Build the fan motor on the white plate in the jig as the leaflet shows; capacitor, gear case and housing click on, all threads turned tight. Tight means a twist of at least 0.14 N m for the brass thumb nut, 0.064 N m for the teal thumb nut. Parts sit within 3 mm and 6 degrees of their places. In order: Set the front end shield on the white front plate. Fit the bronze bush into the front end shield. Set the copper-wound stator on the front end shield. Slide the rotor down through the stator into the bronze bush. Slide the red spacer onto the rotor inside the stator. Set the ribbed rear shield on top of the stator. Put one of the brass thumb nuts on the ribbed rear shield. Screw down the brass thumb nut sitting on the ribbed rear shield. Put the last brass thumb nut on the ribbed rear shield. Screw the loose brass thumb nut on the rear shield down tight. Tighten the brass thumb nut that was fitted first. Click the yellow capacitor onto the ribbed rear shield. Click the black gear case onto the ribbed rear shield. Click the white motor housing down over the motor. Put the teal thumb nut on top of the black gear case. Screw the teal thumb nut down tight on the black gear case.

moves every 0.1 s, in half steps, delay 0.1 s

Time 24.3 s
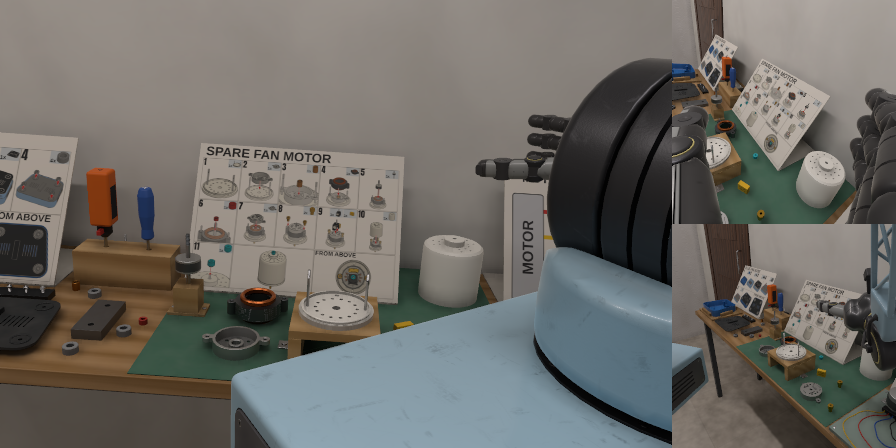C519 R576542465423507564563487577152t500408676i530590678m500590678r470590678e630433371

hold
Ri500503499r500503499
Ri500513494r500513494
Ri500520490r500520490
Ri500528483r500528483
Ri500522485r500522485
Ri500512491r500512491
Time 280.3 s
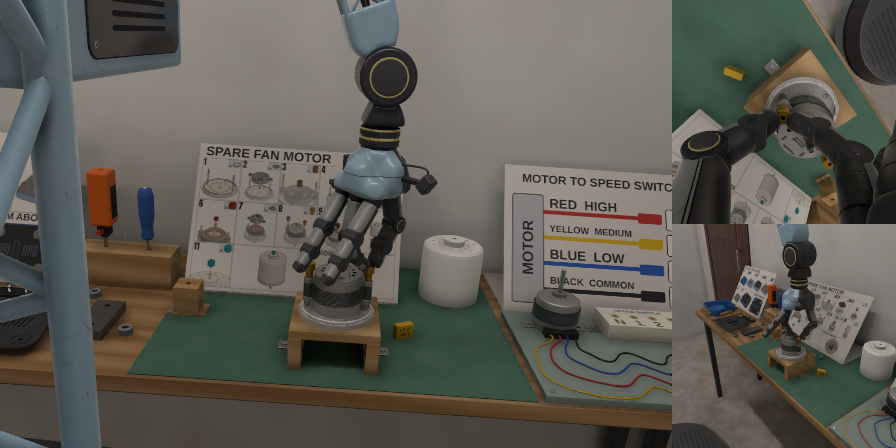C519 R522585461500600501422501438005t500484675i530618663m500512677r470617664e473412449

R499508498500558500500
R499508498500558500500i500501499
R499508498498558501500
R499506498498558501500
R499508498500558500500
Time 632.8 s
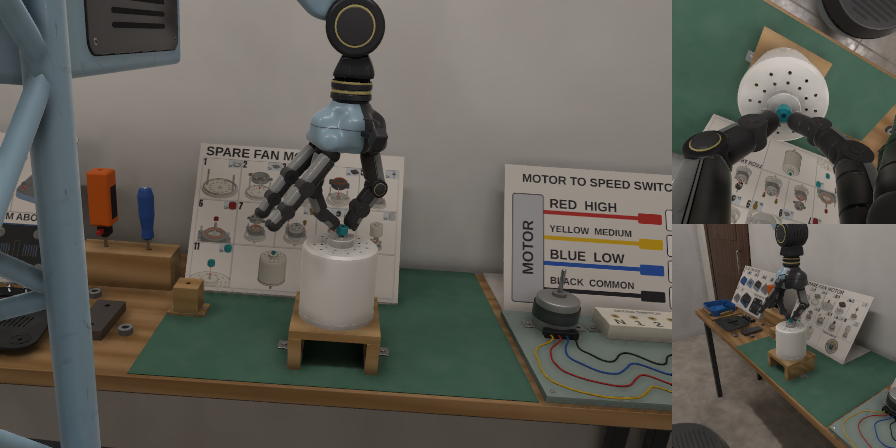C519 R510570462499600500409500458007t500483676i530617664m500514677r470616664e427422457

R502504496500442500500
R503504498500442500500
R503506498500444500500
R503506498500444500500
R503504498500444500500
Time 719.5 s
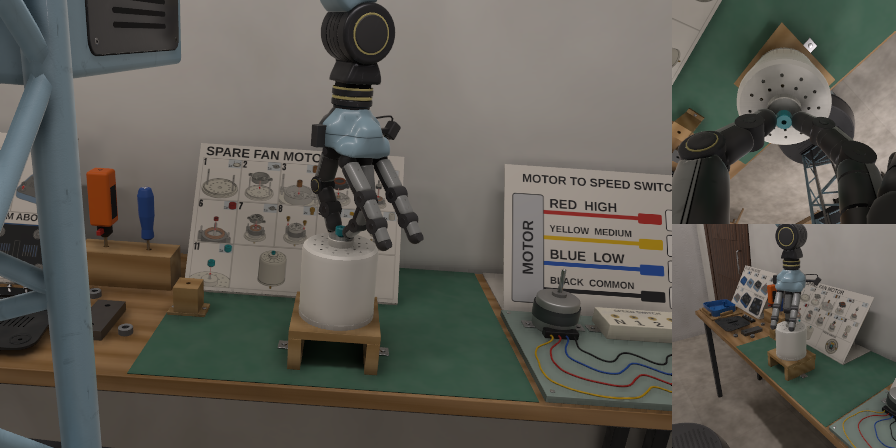C519 R511572462499600500561501421015t500480676i530624658m500518678r470624657e477395438

Rt500504499i500493506m500494498r500493506
Ri500493506r500494505
Ri500493505m500494498r500493505
hold
hold
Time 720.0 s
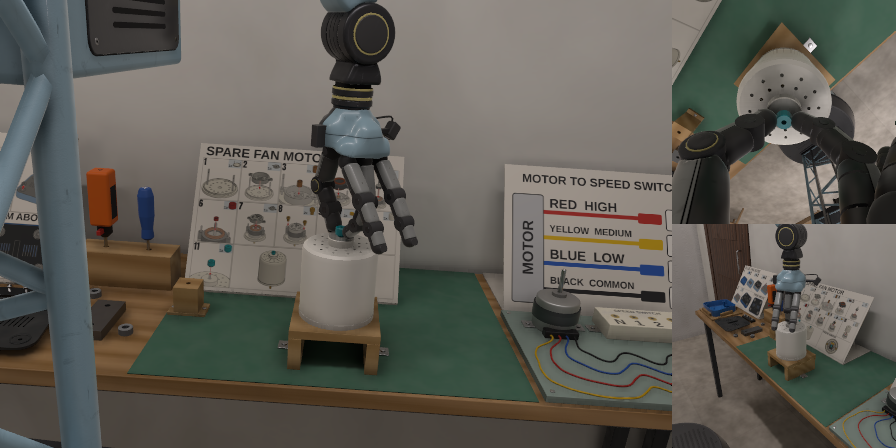C519 R511572462499600500561501421014t500480676i530613666m500517678r470613666e477395438

Ri500498501r500497502
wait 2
R500500500500508500500
R500500500500520500500
R500500500500528500500
R500500500500530500500
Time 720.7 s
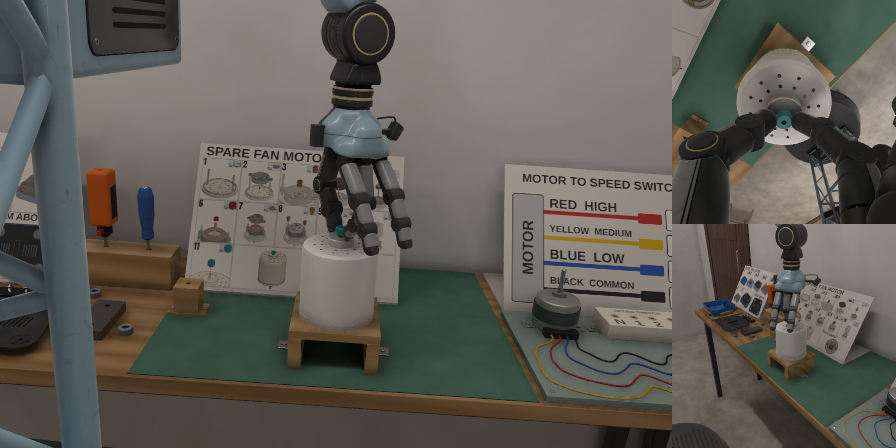C519 R511572462499600500551501414014t500480676i530611667m500517678r470611668e476395438

R500500500500532500500
R500500500499532498500
R500500500499532498500
R500500500500530500500
R502500499500530500500
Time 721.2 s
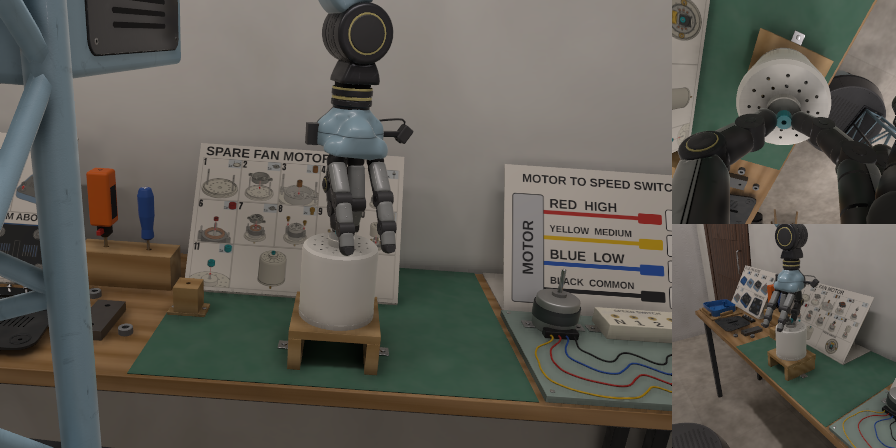C519 R511572462499600500524500403014t500480676i530611667m500517678r470611668e472396441

R502500499500532500500
R500500500500532500500
R500500500500530500500
R500500500499530498500
R500500500499532498500
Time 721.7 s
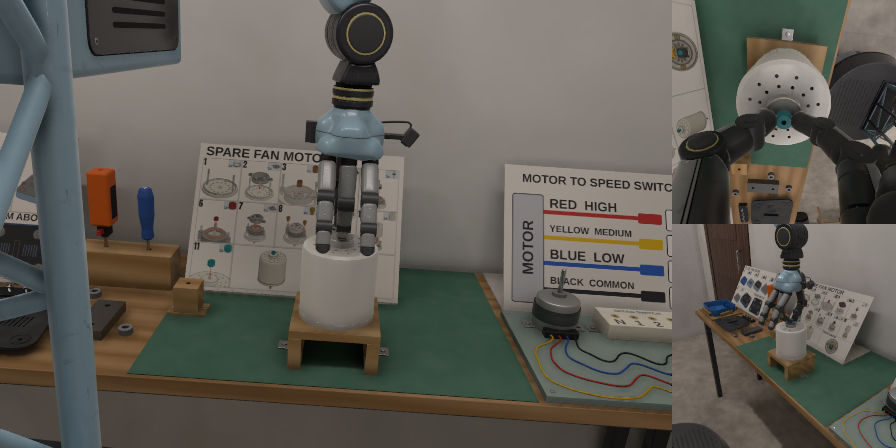C519 R511572462499600500496500400014t500480676i530611667m500517678r470611668e467397443

R500500500500532500500
R502500499500530500500
R500500500500530500500
R500500500500532500500
R500498500500526500500
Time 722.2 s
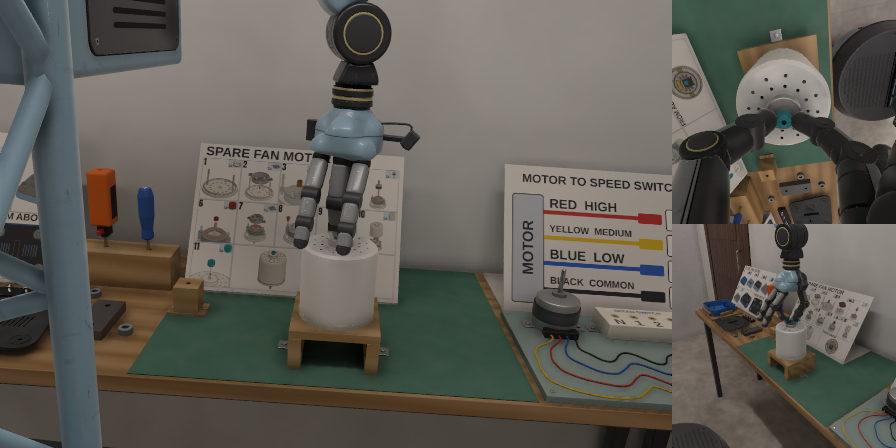C519 R510572462499600500467500406014t500480676i530611667m500517678r470611668e463399445

hold
R500500500
hold
hold
R500500500500516500500
R500500500499544498500
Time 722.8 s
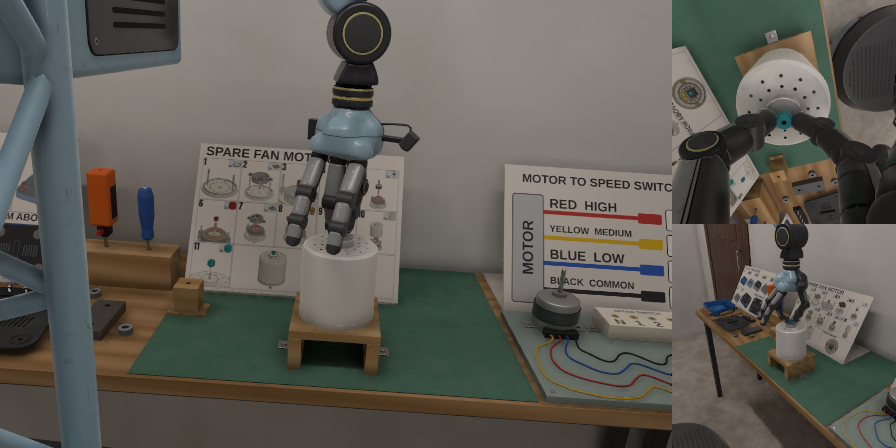C519 R511572462499600501461500408014t500480676i530611667m500517678r470611668e462399445

R500500500499566498500
R500500500500574500500
R500500500500574500500
R500498500499572498500
R500500500499572498500
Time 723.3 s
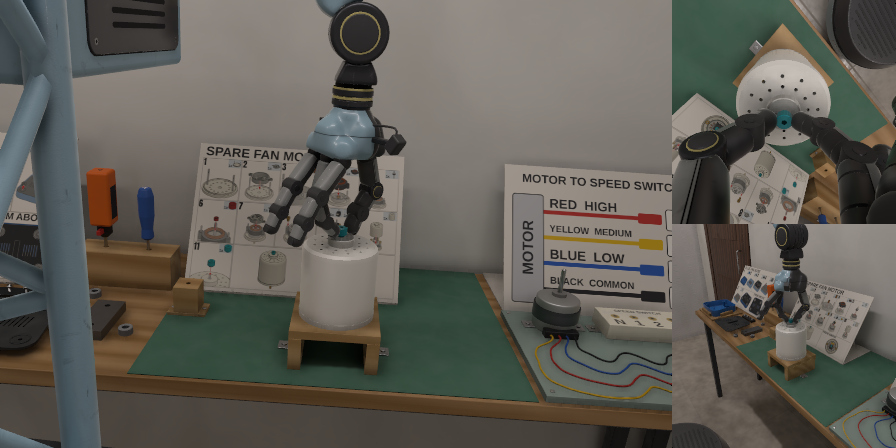C519 R510572462499600500415500447014t500481676i530611667m500518678r470611668e452404450

R500500500500572500500
R500500500500572500500
R500500500500572500500
R500500500499572498500
R500500500499574498500
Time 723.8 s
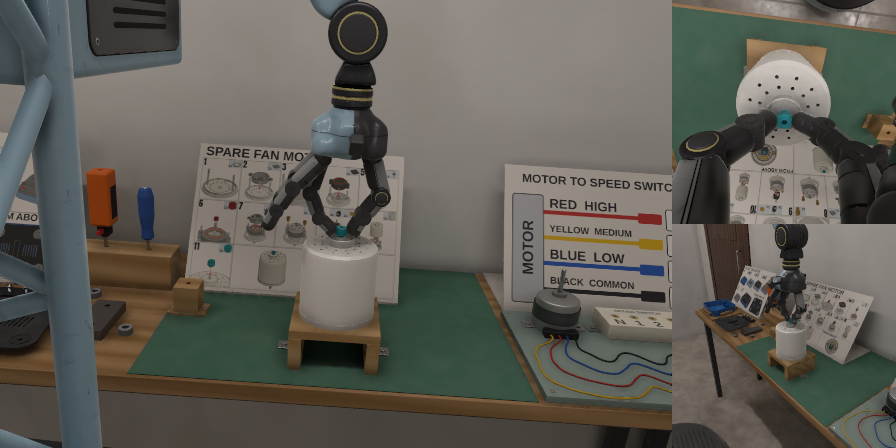C519 R510572462499600501401499511014t500481676i530611667m500518678r470611668e444409453

R501500502500574500500
R501500502500572500500
R500500500500572500500
R500500500499572498500
R500500500499574498500
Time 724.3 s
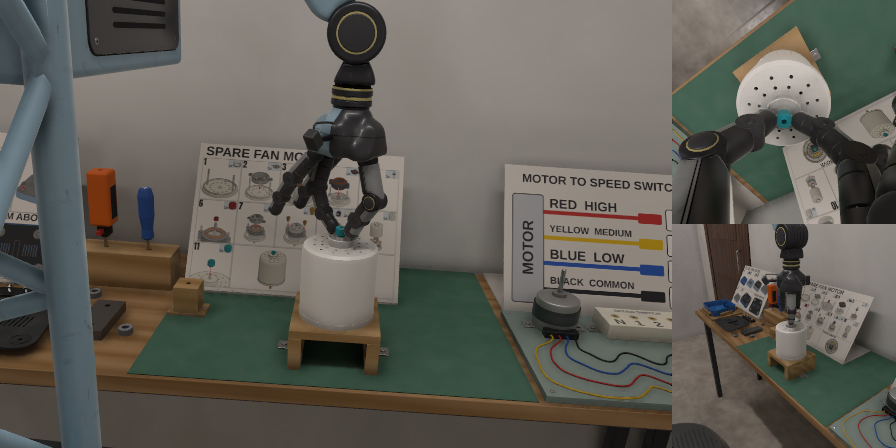C519 R510572462499600500430499571014t500481676i530611667m500517678r470611668e438414455

R500500500500572500500
R500500500500572500500
R500500500500572500500
R500500500500574500500
R500500500500574500500
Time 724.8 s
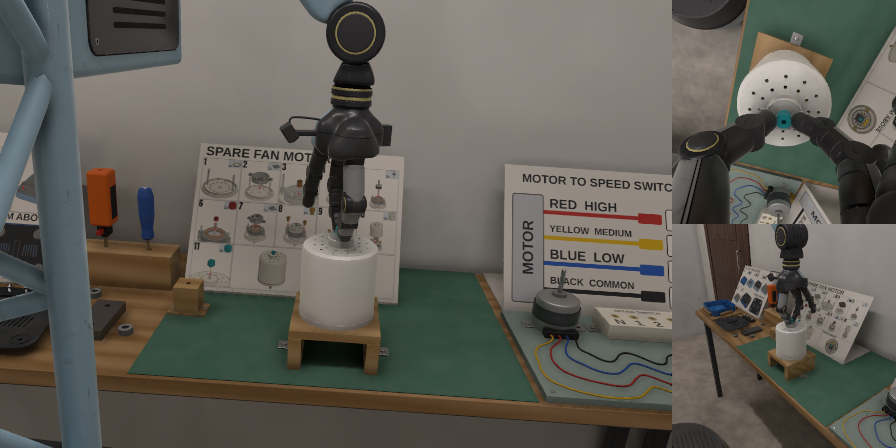C519 R510572462499600500489500599014t500480676i530611667m500517678r470611668e433417456

R501500502500572500500
R501500502499572498500
R500500500499572498500
R500500500500552500500
hold
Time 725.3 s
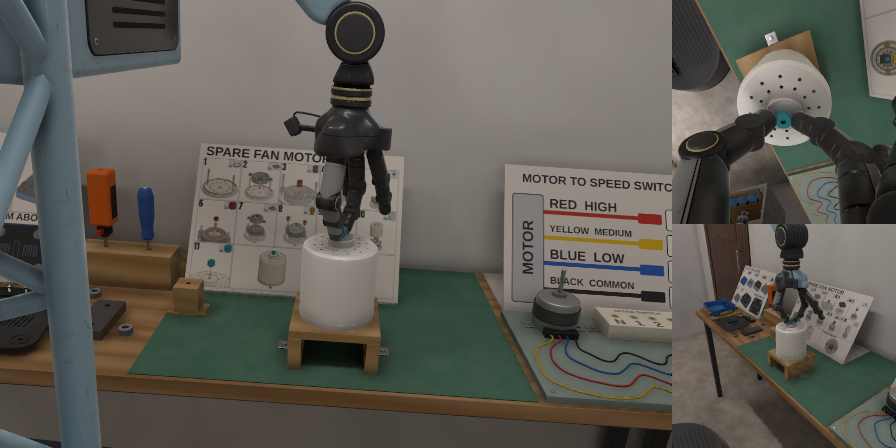C519 R510572462500600500553500585014t500480676i530611667m500517678r470611668e430420457

R502498499500504500500
hold
R500500500
Rm500495499
Rt500501499m500498499
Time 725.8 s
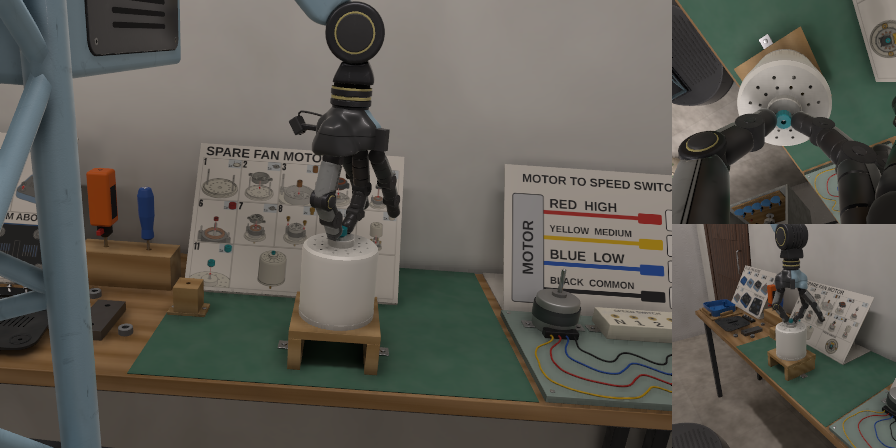C519 R510572462500600500556500583015t500479676i530611667m500518678r470611668e430421457

Rt500499500m500501500
hold
Rt500499500m500501500
Rt500499500m500501500
Rt500498500m500502500
Rt500497500m500503500
Rt500498500i500502499m500502500r500502499
Ri500507495r500508495
Ri500510493r500510492
Rt500500499i500510493r500509493
Ri500507495r500507494
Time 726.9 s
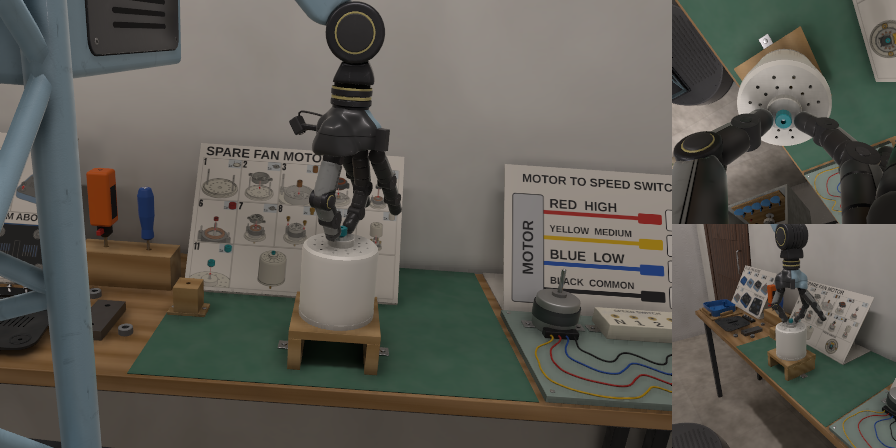C519 R510572462500600500556500583021t500476676i530619662m500521679r470618662e430421457

Ri500503497
hold
Rr500503497
Rt500497500i500501499m500503499
hold
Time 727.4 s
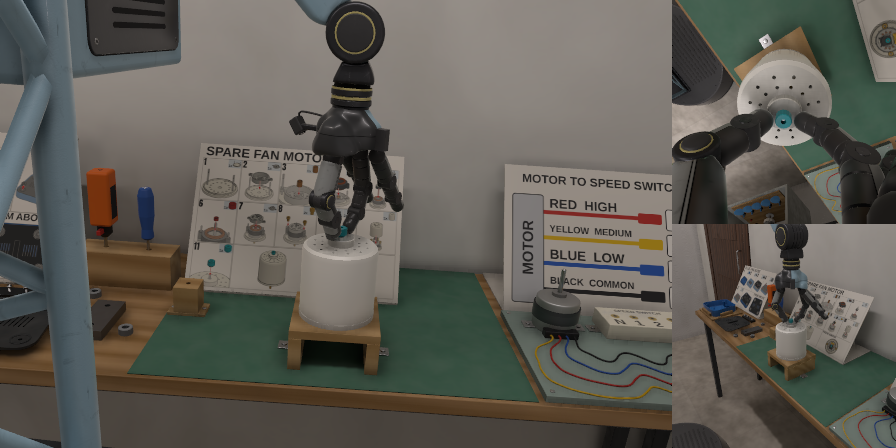C519 R510572462500600500556500583022t500476676i530624657m500521678r470622659e430421457

hold
Rm500501500
R500500500500474500500e519484495
R503498500500440500500
R504496502500418500500
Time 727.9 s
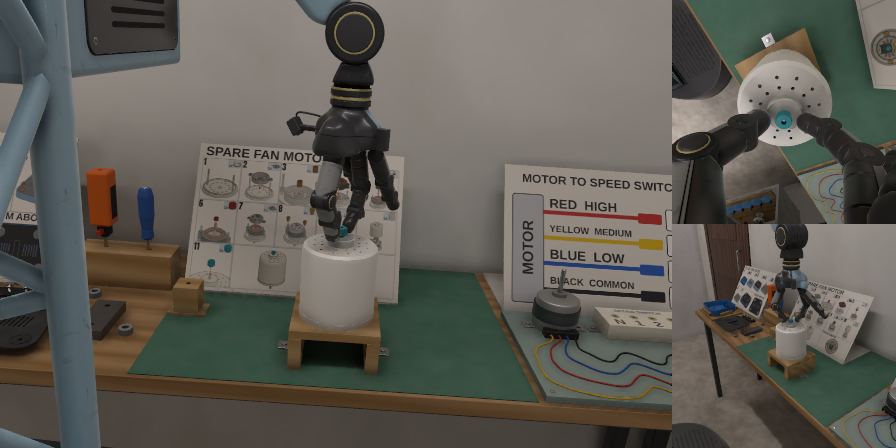C519 R510572462500600500545500589027t500474676i530624657m500524678r470622659e431419457

R501498502500414500500
R498500501501414502500
R499500498501414502500
R502500499500414500500
R500498500500414500500
